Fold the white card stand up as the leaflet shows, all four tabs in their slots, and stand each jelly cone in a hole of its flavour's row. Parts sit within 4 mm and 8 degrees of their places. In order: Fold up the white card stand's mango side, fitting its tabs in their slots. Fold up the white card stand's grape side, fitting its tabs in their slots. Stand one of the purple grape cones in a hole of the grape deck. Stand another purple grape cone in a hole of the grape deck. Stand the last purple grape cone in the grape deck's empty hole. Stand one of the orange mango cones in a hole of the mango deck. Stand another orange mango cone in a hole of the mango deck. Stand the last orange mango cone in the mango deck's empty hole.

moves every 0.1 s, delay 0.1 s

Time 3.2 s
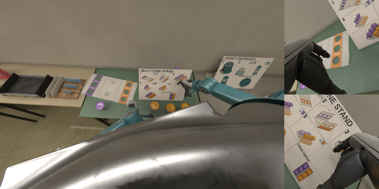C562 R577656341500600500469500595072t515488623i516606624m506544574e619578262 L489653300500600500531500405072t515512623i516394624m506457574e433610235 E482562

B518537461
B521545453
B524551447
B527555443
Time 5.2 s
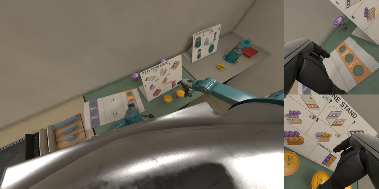C562 R577656341500600500469500595072t515488623i516606624m506544574e621578263 L489653300500600500531500405072t515512623i516394624m506457574e436610234 E482562

R479500497500492499500t500507501i500493501 L487500502499508500500t500493501i500507501
R468499495499488499500t500512501i500488501 L479501503499512501500t500488501i500512501
R460499494499484499500t500513501i500489500 L474501503499515501500t500487501i500511500
R455499494499482498500t500510501i500492498 L471501503498518501500t500490501i500508498
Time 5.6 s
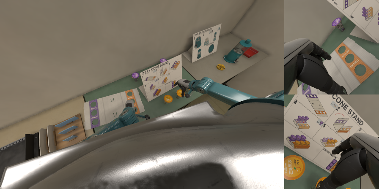C562 R567656340501600499457501590058t515496624i516594626m506544574e619580267 L483653300499600499518499402058t515504624i516406626m506457574e425608234 E482562

R454500493499482498500i499495495 L470501504498519500500i500505495
R453500493499481499500t500501497i500496493 L469501504498519500500t500499497i500504493
R453500493499481499500t500501497i500498495 L469501504498518501500t500499497e459479503
R453499493499482499500t500502496 L469501504498518501500t500498496
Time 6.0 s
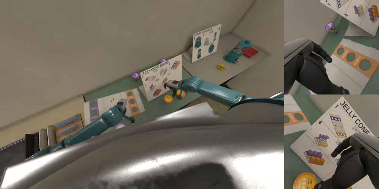C562 R548656337504600499435504576045t515504624i515586620m506544574e613585275 L470653302498600497491497400045t515496624i516414620m506457574e408601235 E482562

R454499493499482499500t500504497i500499500 L469501504498518500500t500496497i500501500
R454500493499481499500t500506501i500494499m500500499 L469501503498519500500t500494501i500506500m500500499
R454500492499481499500t500500498i499500500m500500501 L469501503498519501500t500500498i499500500m500500501
R453500492499482499500t498500497i500502500m500500501 L469501504498519501500t498500496m500500501
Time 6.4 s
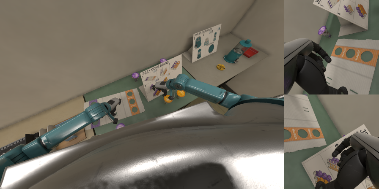C562 R531656335506600499419506558040t515508621i515584619m506544574e605590281 L459654303496600496468494405041t515492621i516416619m506457574e398593236 E482562

R453499493499482499500t499498496 L469501504498518501500t499502496
R453499493499481498500t500500498 L470501503498518500500t500501498i500499500
R454499493499481498500m500500499 L470501503498519500500
R454500493499482499500 L469501504498519501500m500500499
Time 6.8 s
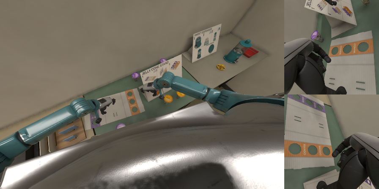C562 R509655331509600500405509531041t515508618i515586619m506544575e588595292 L445654305493600495441491420042t515492618i515415618m506457575e386580238 E482562

R454500493499482499500 L469501504499519501500
R453500493499482499500 L469501503498519501500
R453499492499482499500 L469501503498518501500
R454499492499481498500 L469501503498518501500
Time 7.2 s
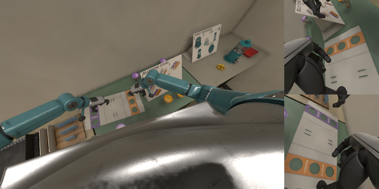C562 R490655328511599501401511505041t515508618i515586619m506544574e570596299 L431655306490599495422489438042t515493618i515415618m506457574e382572241 E482562

R454499493499481498500 L471501503498519501500
R457499494500483499500 L473500503498518500500
R462499494500485499500 L477500503499516500500
R471500495499489499500 L482500502499512501500
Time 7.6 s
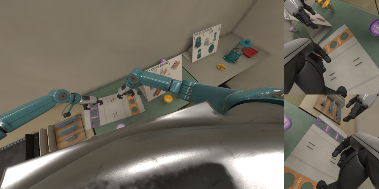C562 R472655325513599504403514479041t515508618i515586619m506544574e550593303 L419655308488599495409487460042t515493618i515415618m506457574e382571244 E482562

R480500496499492500500 L488500501499508501500
R490500498 L495500501
L499501500500501500500
hold
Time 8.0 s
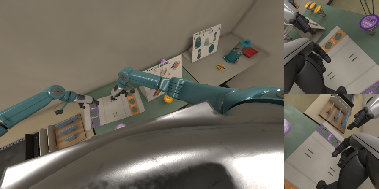C562 R464655324513599504406514469041t515508618i515586619m506544574e543591304 L415655308487599496406486470042t515493618i515415618m506457574e383571245 E482562

L500500500
hold
L500500500
hold
R500503500e499504499 L500503500e500505499
R500509500e499511498 L500509500e501514497
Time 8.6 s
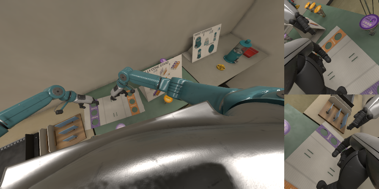C562 R464655324513599504406514469041t515508618i515586619m506544574e543592304 L415655308487599496406486469042t515493618i515415618m506457574e383572245 E482562

R500516500e499518497 L500515500e502524495
R500520500e499523497 L500521500e503530494
R500525500e498525497 L500525500e504533496
R500527500e498525498 L500527500e504532497
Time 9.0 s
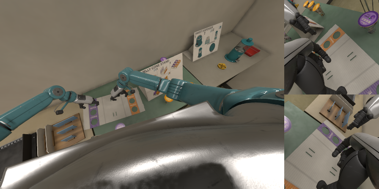C562 R464656324513599504406514469041t515508618i515586619m506544574e543594302 L415656308487599496406486469042t515493618i515415618m506457574e385577243 E482562

R500526500e499524499 L500525500e503530497
R500523500e500524499 L500523500e502528498
R500520500e500523500 L501520500e500525498
R500520500e500523500 L500521500e500525498
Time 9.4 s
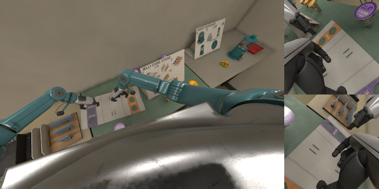C562 R465657323513599504406514470041t515508618i515586619m506544574e543595300 L415657307487599496406486469042t515493618i515415618m506457574e386580241 E482562

R500521500e500523501 L500521500e501525498
R500521500e500523501 L500521500e500525498
R500520500e500523501 L500520500e500525499
R500520500e500523501 L500521500e500525499
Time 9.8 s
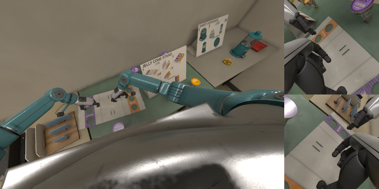C562 R465657322513599504406514469041t515508618i515586619m506544574e543596300 L416657306487599496406486469042t515493618i515415618m506457574e386581239 E482562

R500520500e501523501 L500520500e500524499
R500521500e500523501 L500521500e500525499
R501521500e500523501 L500521500e500525498
R500521500e501523501 L500521500e500525499
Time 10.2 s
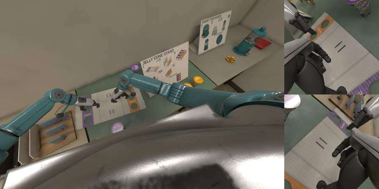C562 R465657320513599504406514469041t515508618i515586619m506544574e544597298 L416657304487599496406486469042t515493618i515415618m506457574e387583237 E482562

R500520500e501524501 L500520500e500525498
R500518500e501524502 L500517500e499525497
R500513500e502521502 L500512500e499521497
Re501512501 Le500513498
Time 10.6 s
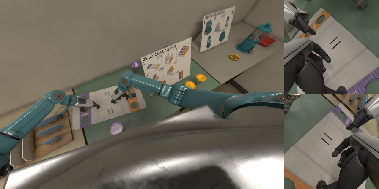C562 R466656318513599504406514469041t515508618i515586619m506544574e546597297 L417656302487599496406486469042t515493618i515415618m506457574e387584234 E482562

L500502500
R500500500
R500501500
hold
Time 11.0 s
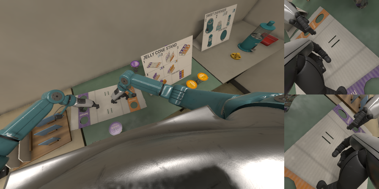C562 R466655318513599504406514470041t515508618i515586619m506544574e546597297 L417655302487599496406486469042t515493618i515415618m506457574e388583233 E482562

hold
E504499
L500500500 E524494
E555487
E588480
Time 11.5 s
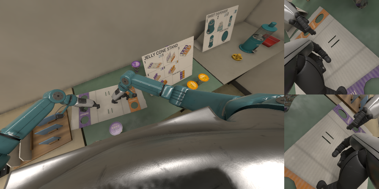C562 R468655319513599504405514472041t515508618i515586619m506544574e547597296 L419655304487599496405486472042t515493618i515415618m506457574e388583236 E483562

E609475
E611474
E594478
E561486
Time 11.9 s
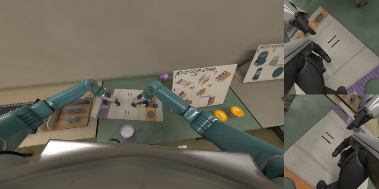C556 R511657323513599497403514518041t515508618i515586619m506544574e571599267 L460657333486599503403486518042t515493618i515415618m506457574e401585286 E510555

hold
hold
hold
hold
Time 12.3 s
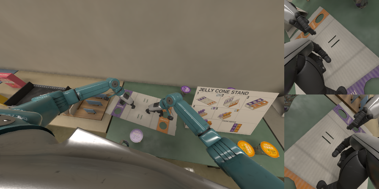C554 R525657321513599495406514533041t515508618i515586619m506544574e575599256 L476658338487599505406486532042t515493618i515415618m506457574e411586301 E519553

hold
hold
R502509499 L502509499
R504517499 L503517499
R504520498 L502520499
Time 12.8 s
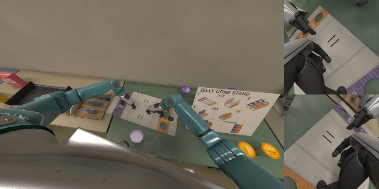C554 R526661320513599495407514533041t515508618i515586619m506544574e575600255 L477661337487599504407486533042t515493618i515415618m506457574e413587301 E519553

R502518498 L500518499
R501515498 L499515498
R502512498 L498513497
R503512497 L497513498i500498501
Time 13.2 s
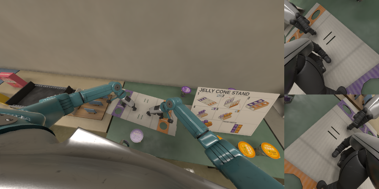C553 R526665321511599496406512533040t515508618i515584617m506544574e573601255 L478665338489599505406488533041t515493618i515417617m506457574e415590300 E519553

R504512497499500498500i500503502 L496512498i500496502
R504511494 L495511495i500495503
R504511490i500504503 L495511492i500494504
R503511484i500504503 L496511485i501493504
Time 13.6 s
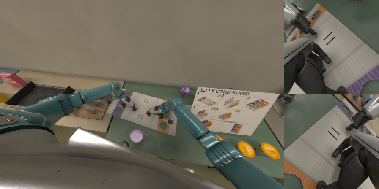C553 R526665320510599498406510534041t515508618i514585617m506544574e575601253 L478665337490599505406489532041t515493618i514418617m506457574e414590299 E519553

R503511479i501504503 L496511479i502492504
R503512476 L495512477i502490503
R503512477497499496500i502503502 L495512478i502490503
R503512481i503502502 L495513481i502490503
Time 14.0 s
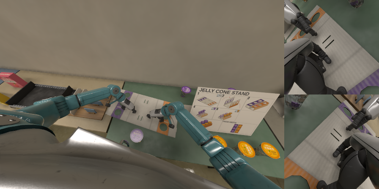C553 R526665313510600498406510534042t515508618i513587618m506544574e578604247 L478665330490599505406489532041t515493618i514417618m506457574e410589297 E519553

R503512485i503501502 L495512485i503489503
R503510492i504500502 L496510492i503489502
R502507498 L497507498
R501503501i503500502 L498504502
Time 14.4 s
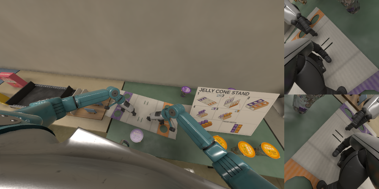C553 R526665311510599497406510533042t515508618i516587619m506544574e579604246 L477665328490599504406489532043t515493618i516412619m506457574e408589296 E519553

R501499501 L499500502
R501493500i500500501 L500494500
R500488499 L501489499i500497500
R500485500i499499499 L500486500i498504499
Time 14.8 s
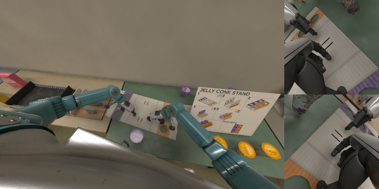C554 R526663310512599496406513533042t515508618i517587621m506544574e579604246 L477663327488599504406487533046t515493618i517407620m506457574e408589296 E519553

R500487500i498499499 L500487501i498507499
Ri499500499 L500492501i498506499
R500498500i499500499
hold
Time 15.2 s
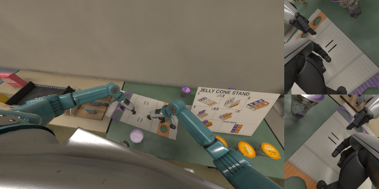C554 R526659310513599495407514533041t515508618i515586619m506544574e580603247 L477659328487599505407486533043t515493618i515414619m506457574e407587297 E519553

hold
R509501498501500502500t500504493i500495493 L500501505
R520502496501500504500 L500501509
R532504493502500506500t500504493i500496493 L500500511
R539504492503500508500t501504494i501496494 L500500509
